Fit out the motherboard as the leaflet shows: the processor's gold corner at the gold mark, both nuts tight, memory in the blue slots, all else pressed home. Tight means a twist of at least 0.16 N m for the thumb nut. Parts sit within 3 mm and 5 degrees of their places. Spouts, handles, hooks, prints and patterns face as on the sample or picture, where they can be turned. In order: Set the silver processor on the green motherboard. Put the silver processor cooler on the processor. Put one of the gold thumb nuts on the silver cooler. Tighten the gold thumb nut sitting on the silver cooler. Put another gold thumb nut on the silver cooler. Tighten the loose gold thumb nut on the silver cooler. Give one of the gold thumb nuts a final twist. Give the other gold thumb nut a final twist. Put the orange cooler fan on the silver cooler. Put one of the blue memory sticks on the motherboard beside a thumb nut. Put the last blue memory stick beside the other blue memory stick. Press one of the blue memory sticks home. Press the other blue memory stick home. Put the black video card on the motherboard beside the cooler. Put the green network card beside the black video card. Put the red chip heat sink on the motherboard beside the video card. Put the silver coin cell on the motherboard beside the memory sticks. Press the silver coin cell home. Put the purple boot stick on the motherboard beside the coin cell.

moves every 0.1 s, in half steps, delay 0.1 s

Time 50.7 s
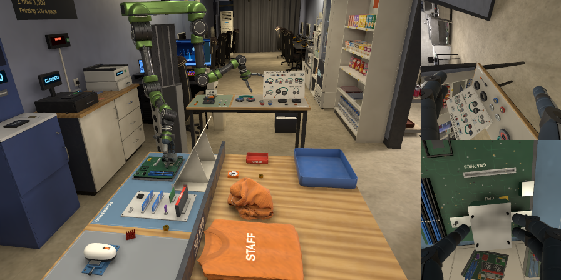C523 R430678625501600502516498599061t500460646i512538646m488538646e396601717 L586622828577562516439578487126t500575645i512426647m488426647e475604805

R503448531500476500500t500506499i500496500m500496500
R506448535497474501500t500507498i500495499m500495499
R505450537497474501500t500503500i500497500m500498500
R505454532497476501500t500512497i500490498m500491498
R503462527500480500500t500500501i500499501m500499501
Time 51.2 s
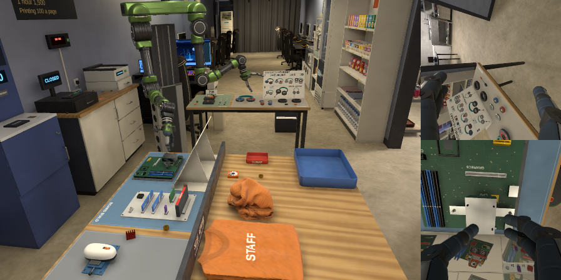C523 R431668631500600501501499600037t500473644i512527646m488527646e393603725 L586622829577562516439578487126t500575645i512426647m488426647e475604805

R501472519500484500500
R499480513
R500490509500494500500
hold
Rt500499500
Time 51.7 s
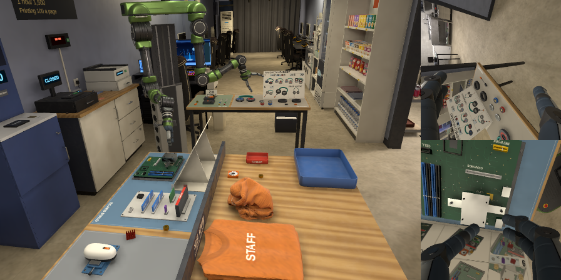C523 R431662634500600500490500600035t500474645i512526647m488525647e391604729 L586622828577562516439578487126t500575645i512426647m488426647e475604805

R497498501
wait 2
B499498500
B498493502
B495485504
B493477506
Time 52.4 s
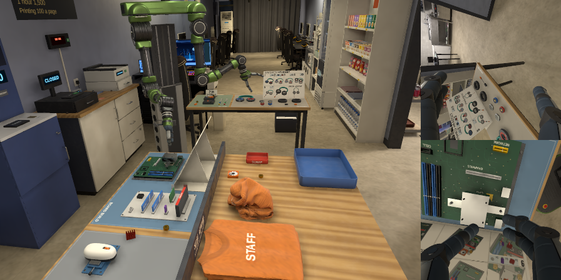C523 R431662634500600500489500599036t500473645i512526647m488526647e390604729 L585623829577562516439578487126t500575645i512426647m488426647e474604805

B490469507
B488461508
B485454510
B484449512
B482444513
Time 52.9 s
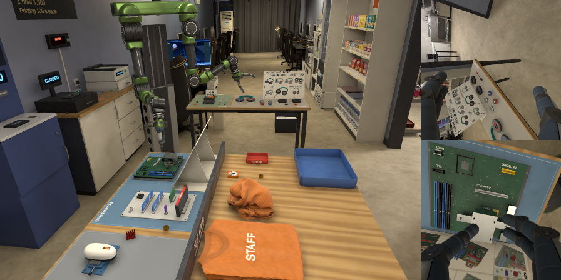C523 R417662629500600500487500599036t500473645i512526647m488526647e374604722 L566622827576562518440578486126t500575645i512426647m488426647e456604800

B481440514
B480436515
B480434515
B479432516
B479431516
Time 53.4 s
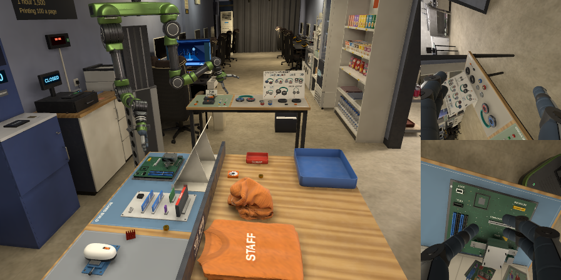C523 R394662618500600500481500598036t500473645i512526647m488526647e346604709 L532622824575562522440578482126t500575645i512426647m488426647e423604791

B479431516
B479433515
B479435515
B481438514
B482443513
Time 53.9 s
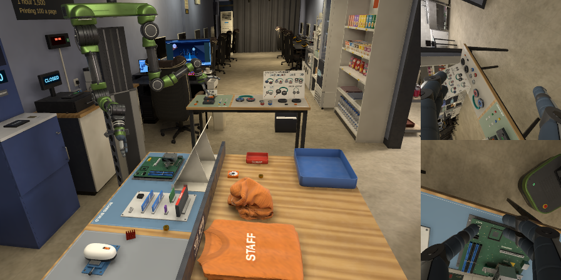C523 R368662603500600500476500597036t500473645i512526647m488526647e315604692 L494622817574562526442579479126t500575645i512426647m488426647e388604779

B484448512
B485453511
B487459510
B489467508
B492474506
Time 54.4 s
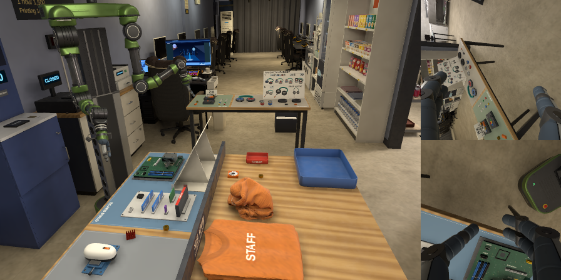C523 R349662592500600500471500596036t500473645i512526647m488526647e293604678 L466622811573562530443579477126t500575645i512426647m488426647e361604768

B494482504
B497490502
B500495502
B503490505
B506479510
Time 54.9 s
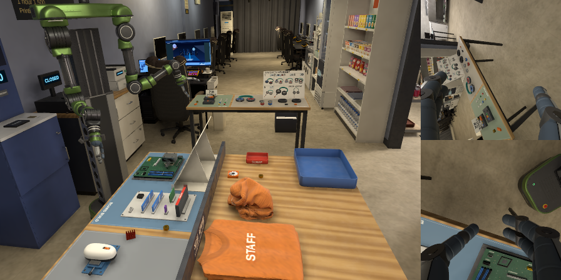C523 R343662588500600500470500595036t500473645i512526647m488526647e286604673 L457622809572562531443579476126t500575645i512426647m488426647e353604764

B510466515
B513455520
B516446524
B518440527
B519438528
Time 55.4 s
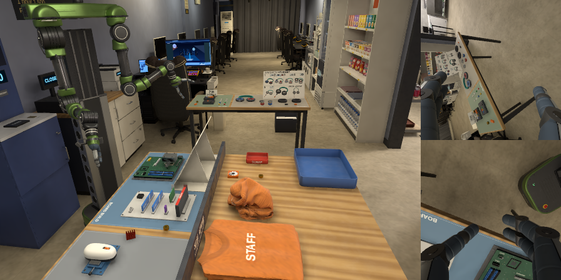C523 R344662574500600500464500593036t500473645i512526647m488526647e281604655 L444622801570562535445578472126t500575645i512426647m488426647e342604749

B519438529
B519440528
B517445526
B515452522
B512461518
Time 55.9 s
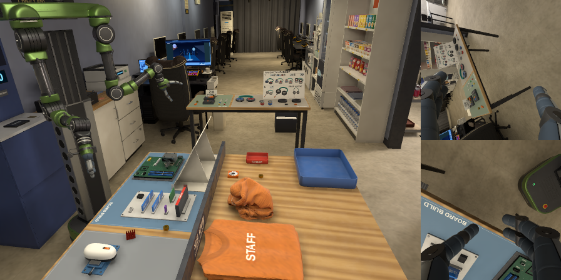C523 R347662548500600500455499589036t500473645i512526647m488526647e276604622 L423622784566562542448579467126t500575645i512426647m488426647e328604723

B509471513
B505483508
B502493504
B505494505
R501496507 B511488510
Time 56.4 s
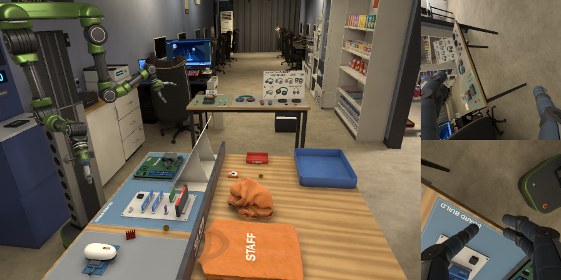C523 R349663537500600501451499587036t500473645i512526647m488526647e275604609 L415622776564562545449579465126t500575645i512426647m488426647e322604711

B519478517
B526470522
B533463527
B538458532
B542454536
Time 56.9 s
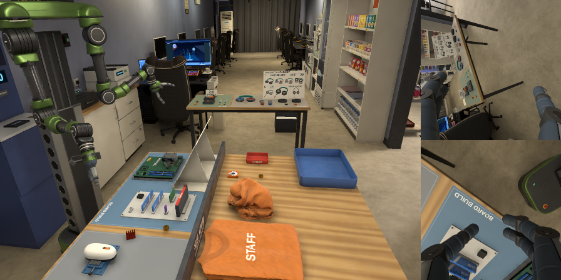C523 R361662527500600500445500584036t500473645i512526647m488526647e283604593 L411622770562562549452578461126t500575645i512426647m488426647e323604698

B545452539
B546451540
B546451540
B546451539
B544452538
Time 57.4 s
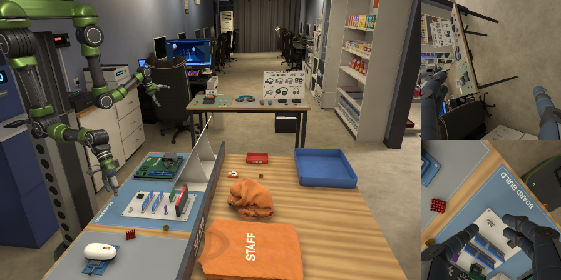C523 R390662506500600500434500575036t500473645i512526647m488526647e303604561 L405622754554562557458578455126t500575645i512426647m488426647e328604671

B541455535
B536460532
B531466527
B525473522
B518480516
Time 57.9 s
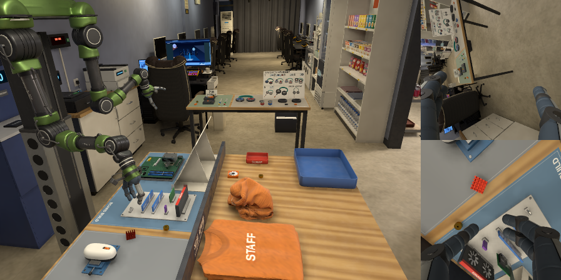C523 R418663491500600501425499566036t500473645i512526647m488526647e324604535 L401622738546562564464579450126t500575645i512426647m488426647e335604647

B511487510
hold
hold
hold
hold
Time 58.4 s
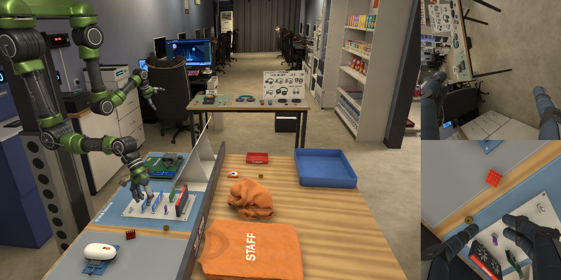C523 R425662488500600500423499564036t500473645i512526647m488526647e329604529 L400622735544562565465579449126t500575645i512426647m488426647e337604641

hold
hold
hold
hold
hold
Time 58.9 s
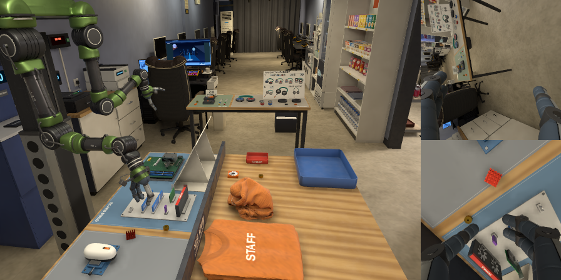C523 R425662489500600500423500564036t500473645i512526647m488526647e330604529 L401622735544562565465578449126t500575645i512426647m488426647e337604641

hold
hold
hold
hold
R506508497
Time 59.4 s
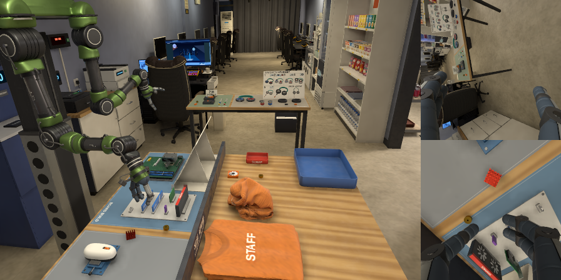C523 R425662489500600500423500564036t500473645i512526647m488526647e330604529 L400622736544562565465578449126t500575645i512426647m488426647e337604641

R515516494
R534534492
R553552486
R572570481
R581580478
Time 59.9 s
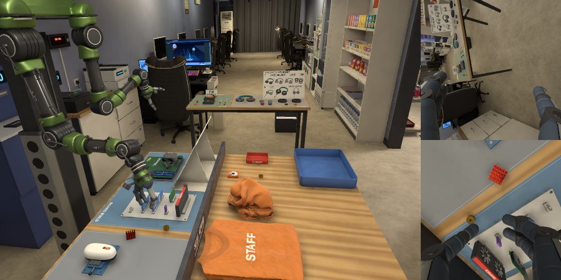C523 R429667487499600500423499564036t500473645i512526647m488526647e335603527 L400622736544562565465578449126t500575645i512426647m488426647e337604641

R580582480
R569578483
R545564488
R522546494
R505526498
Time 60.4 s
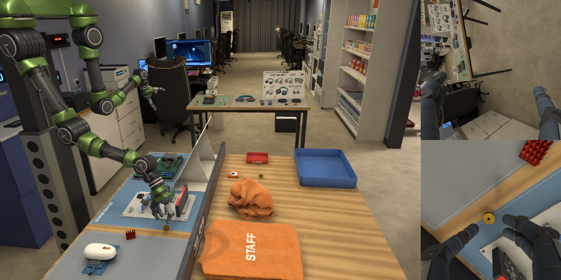C523 R444683484499600500423499564036t500473645i512526647m488526647e354597521 L401622735544562565465578449126t500575645i512426647m488426647e337604641

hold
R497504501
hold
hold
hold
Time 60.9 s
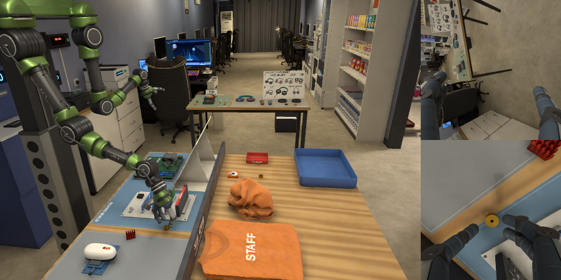C523 R445686483500600500423500564036t500473645i512526647m488526647e357595520 L400622736544562565465578449126t500575645i512426647m488426647e337604641

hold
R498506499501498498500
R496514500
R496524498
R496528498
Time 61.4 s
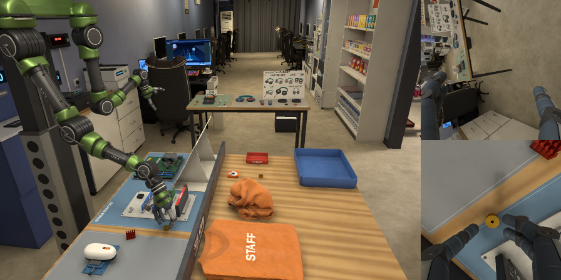C523 R445688483500600500423500563036t500473645i512526647m488526647e357595519 L400622736544562565465578449126t500575645i512426647m488426647e337604641

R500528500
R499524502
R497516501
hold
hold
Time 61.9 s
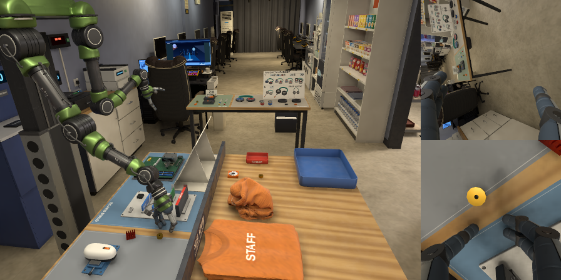C523 R445693483500600501423500563036t500473645i512526647m488526647e361593518 L401622736544562565465578449126t500575645i512426647m488426647e337604641

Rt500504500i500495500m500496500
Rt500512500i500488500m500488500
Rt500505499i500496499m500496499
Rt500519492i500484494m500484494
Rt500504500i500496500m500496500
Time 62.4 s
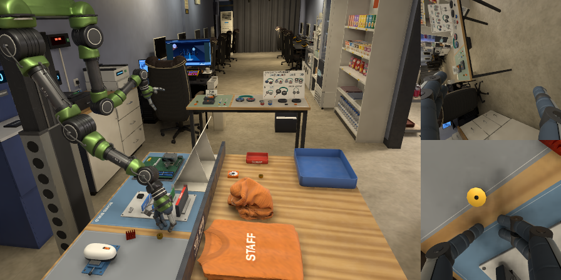C523 R445693483500600501423500563020t500481645i512518646m488518646e361593518 L400622736544562565465578449126t500575645i512426647m488426647e337604641

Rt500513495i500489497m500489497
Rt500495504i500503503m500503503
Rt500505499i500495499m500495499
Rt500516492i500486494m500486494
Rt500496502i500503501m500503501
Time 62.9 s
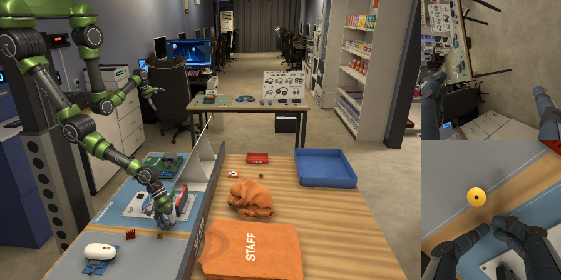C523 R445693483500600501423500563001t500491643i512509645m488509645e361593518 L400622736544562565465578449126t500575645i512426647m488426647e337604641

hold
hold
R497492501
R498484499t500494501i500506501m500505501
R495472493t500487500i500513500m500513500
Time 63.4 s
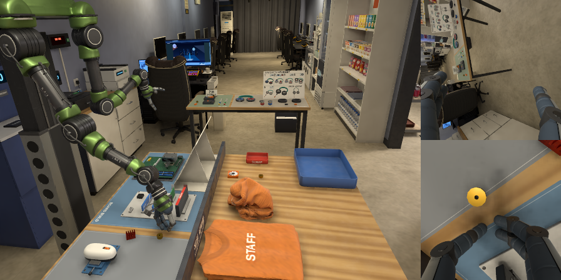C523 R445693483500600501423500563011t500485645i512513646m488514646e361593518 L400622736544562565465578449126t500575645i512426647m488426647e337604641

R492460482m500512500
R483456461i500508500
R478458445
R476470441
R477486446
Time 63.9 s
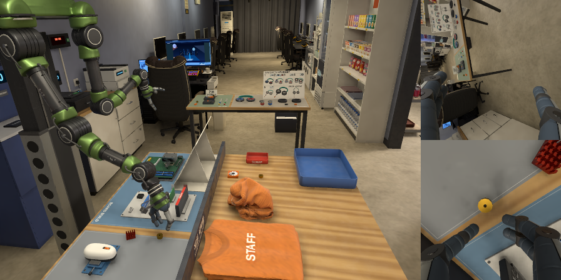C523 R443686477500600501423500563036t500473645i512525647m488526646e356595518 L400622736544562565465578449126t500575645i512426647m488426647e337604641

R484500464
R490510481
R497510494
hold
R498502499498500499500
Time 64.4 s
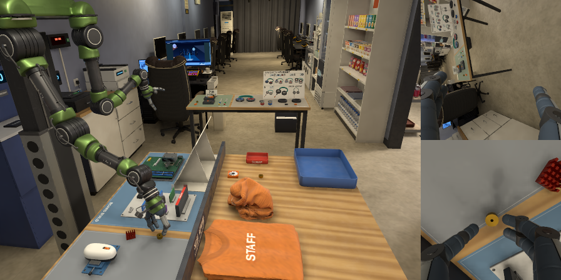C523 R441686471500600501423500563036t500473645i512526647m488526646e355595516 L400622735544562565465578449126t500575645i512426647m488426647e337604641

R497500501
hold
hold
R497506501
R497514501
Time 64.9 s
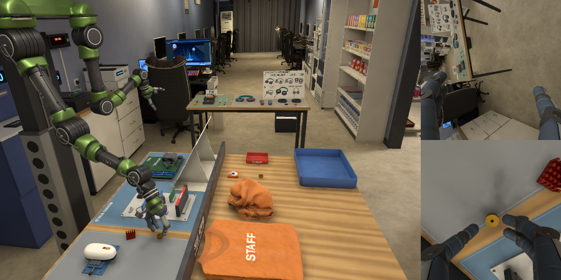C523 R441686471501600500423501563036t500473645i512526647m488526646e355595516 L400622736544562565465578449126t500575645i512426647m488426647e337604641

R497524501499502502500
R497530501
R497530501
R497524501500500500500
R497516501
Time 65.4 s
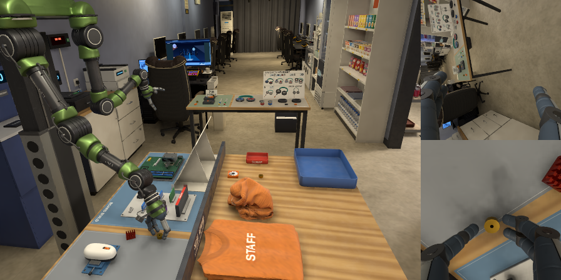C523 R441692471500600500423500564036t500473645i512526647m488526646e358594515 L400622735544562565465578449126t500575645i512426647m488426647e337604641

hold
hold
Rt500504500i500496500m500496500
Rt500512500i500488500m500489500
Ri500489500m500489500
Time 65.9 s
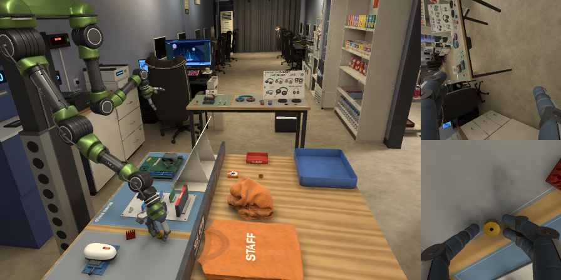C523 R441693472500600500423500564032t500475645i512524647m488524646e359593514 L400622736544562565465578449126t500575645i512426647m488426647e337604641

Rt500511497i500491498m500492498
Rt500524488i500481492m500481492
Rt500526486i500479490m500480491
Rt500525486i500478490m500479491
Rt500527484i500474487m500476489
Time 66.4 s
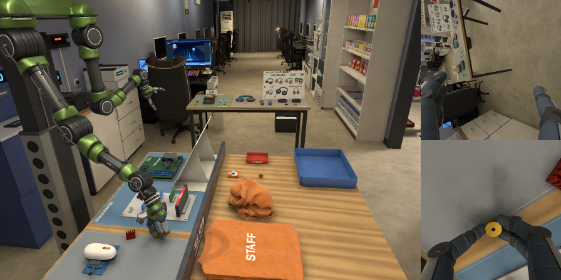C523 R441693472500600500423500564014t500485643i512516646m488516646e359593514 L400622735544562565465578449126t500575645i512426647m488426647e337604641

Rt500528484i500473486m500475488
Rt500528483i500472485m500474487
Rt500529483i500471485
Rm500474487
hold
R500492500
R500478500
R498454504
